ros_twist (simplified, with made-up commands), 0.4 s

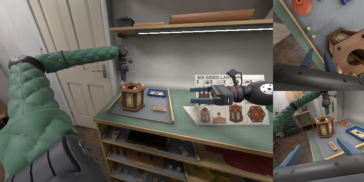R 583 149 216, -30 92 -26, 95 31 0, 110. L 549 643 185, 0 -1 -100, -23 -97 1, 33. Base. Camera 125 70 419, 64 64 -43, 71 -71 0

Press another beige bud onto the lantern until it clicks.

right_twist: {linear: {x: -0.001, y: -0.001, z: 0.001}, angular: {x: 0.00, y: 0.00, z: 0.00}}
right_gripper: {position: 0.110}
left_twist: {linear: {x: 0.048, y: 0.051, z: -0.194}, angular: {x: 0.00, y: 0.00, z: -0.45}}
left_gripper: {position: 0.033}
cmd_vel: {linear: {x: 0.000, y: 0.000}, angular: {z: 0.000}}
